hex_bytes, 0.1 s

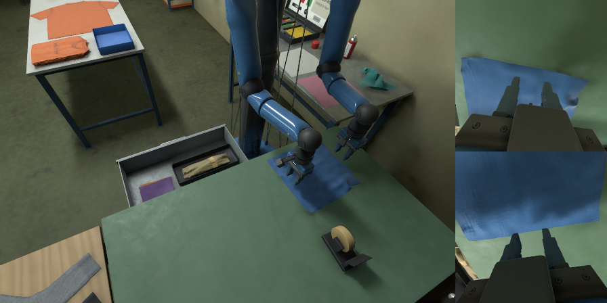R 273 788 505, 0 100 0, 48 0 -88, 38. L 504 787 629, 0 100 0, 48 0 -88, 40. Base. Camera 1007, 1 78 63, 100 -2 0

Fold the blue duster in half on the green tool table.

8007FD8538058007EC9737FA7F98558028017E2928800800800
